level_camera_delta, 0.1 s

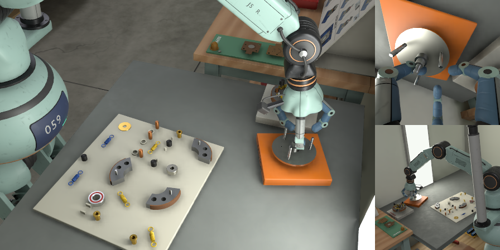R 267 664 703, 19 98 -2, 28 -3 96, 46, tips 0 -31 133, 27 16 132, -27 16 133. Base. Camera 717, 0 67 74, 100 0 0

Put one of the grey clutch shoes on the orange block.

R491501503500505501499t500501500i500500500m500500500 B500500500
